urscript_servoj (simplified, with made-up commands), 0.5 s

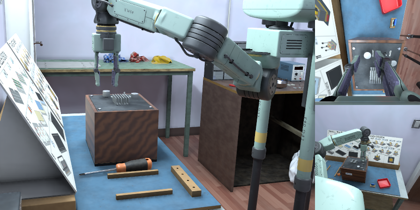R joints -41 114 76 91 65 102 32, 716 -84 225, -1 0 -100, -100 -4 1, 41. Torso joints 610. Base. Camera 869 1120 441, -25 -94 -24, -97 25 4
servoj([-0.7105, 1.9865, 1.3328, 1.5895, 1.1370, 1.7857, 0.5513])
rq_move(168)
set_torso([0.610])
set_base([0.000, 0.000, 0.0000])

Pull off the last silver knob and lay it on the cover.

servoj([-0.7191, 1.9690, 1.3450, 1.6190, 1.1539, 1.7622, 0.5419])
rq_move(175)
set_base([0.000, 0.000, -0.0001])
